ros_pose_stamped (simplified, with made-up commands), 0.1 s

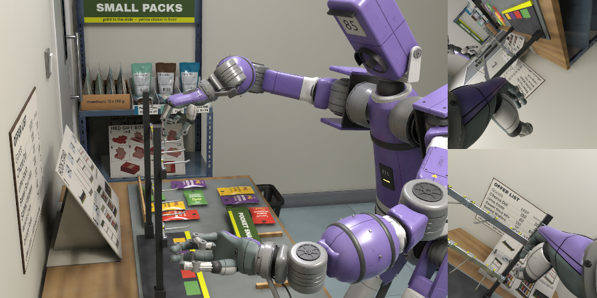R 575 -258 321, 33 -3 -94, 92 -21 33, 12, tips 15 28 124, 15 66 126, 7 44 74, -10 40 66. L 766 268 253, 99 -11 11, 10 99 11, 40, tips 15 -19 125, 24 -74 125, 7 -74 125, -10 -40 66. Base. Camera 1111 1102 757, -43 -85 -31, -89 45 2
right_pose: {position: {x: 0.5753, y: -0.2582, z: 0.3206}, orientation: {x: 0.768, y: 0.617, z: 0.122, w: 0.117}}
right_gripper: {position: 0.0120}
right_thumb: {thumb_x: 0.0153, thumb_y: 0.0276, thumb_z: 0.1241}
right_index: {index_x: 0.0155, index_y: 0.0656, index_z: 0.1256}
right_middle: {middle_x: 0.0067, middle_y: 0.0437, middle_z: 0.0741}
right_ring: {ring_x: -0.0098, ring_y: 0.0400, ring_z: 0.0657}
left_pose: {position: {x: 0.7659, y: 0.2678, z: 0.2528}, orientation: {x: 0.072, y: 0.662, z: -0.001, w: 0.746}}
left_gripper: {position: 0.0402}
left_thumb: {thumb_x: 0.0148, thumb_y: -0.0189, thumb_z: 0.1247}
left_index: {index_x: 0.0242, index_y: -0.0738, index_z: 0.1252}
left_middle: {middle_x: 0.0066, middle_y: -0.0743, middle_z: 0.1254}
left_ring: {ring_x: -0.0100, ring_y: -0.0403, ring_z: 0.0660}
base: {forward: 0.0000, left: 0.0000, turn_left: 0.000}

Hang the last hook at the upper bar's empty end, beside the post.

right_pose: {position: {x: 0.5638, y: -0.3135, z: 0.2933}, orientation: {x: 0.765, y: 0.625, z: 0.117, w: 0.099}}
right_gripper: {position: 0.0119}
right_thumb: {thumb_x: 0.0154, thumb_y: 0.0273, thumb_z: 0.1243}
right_index: {index_x: 0.0155, index_y: 0.0651, index_z: 0.1256}
right_middle: {middle_x: 0.0066, middle_y: 0.0438, middle_z: 0.0743}
right_ring: {ring_x: -0.0099, ring_y: 0.0407, ring_z: 0.0651}
left_pose: {position: {x: 0.7657, y: 0.2673, z: 0.2516}, orientation: {x: 0.072, y: 0.662, z: -0.001, w: 0.746}}
left_gripper: {position: 0.0403}
left_thumb: {thumb_x: 0.0141, thumb_y: -0.0192, thumb_z: 0.1244}
left_middle: {middle_x: 0.0067, middle_y: -0.0745, middle_z: 0.1254}
left_ring: {ring_x: -0.0100, ring_y: -0.0403, ring_z: 0.0661}
base: {forward: -0.0001, left: -0.0001, turn_left: 0.000}
